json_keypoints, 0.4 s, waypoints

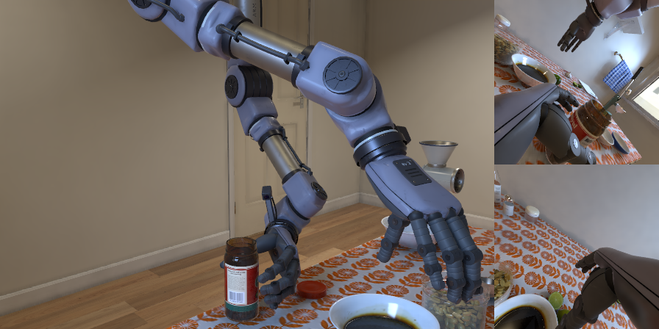R 617 87 157, 0 0 -100, 100 0 0, 96, tips 15 -12 123, 26 105 124, 5 106 125, -16 106 122, -40 102 103. L 347 9 74, 10 -97 -22, -99 -10 0, 83, tips 15 2 124, 25 -96 126, 5 -97 125, -15 -96 122, -37 -89 109. Base. Camera 930 -376 380, -82 54 -18, 55 83 -1
{"right": {"points": [616.4, 86.8, 277.1, 558.6, 86.7, 157.0, 674.6, 86.7, 157.2], "thumb": [15.0, -12.0, 123.1], "index": [25.9, 105.4, 124.4], "middle": [5.0, 106.3, 125.3], "ring": [-16.1, 106.2, 121.7], "little": [-39.7, 102.0, 103.2]}, "left": {"points": [334.8, 125.0, 100.4, 295.6, 3.2, 74.3, 398.1, 13.8, 74.3], "thumb": [15.3, 1.7, 124.3], "index": [25.0, -96.3, 125.6], "middle": [5.0, -96.5, 125.2], "ring": [-15.2, -96.2, 121.7], "little": [-37.0, -89.4, 108.9]}, "base": [0.0, 0.0, 0.000]}

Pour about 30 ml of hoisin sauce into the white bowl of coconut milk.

{"right": {"points": [616.0, 87.2, 277.1, 558.1, 87.2, 157.1, 674.1, 87.1, 157.2]}, "left": {"points": [337.6, 95.2, 97.2, 301.0, -26.2, 70.6, 397.9, -16.2, 70.4], "thumb": [15.3, -0.9, 124.3], "index": [24.9, -93.4, 125.3], "middle": [5.0, -93.5, 125.2], "ring": [-15.4, -94.0, 121.7], "little": [-37.4, -92.9, 107.3]}}
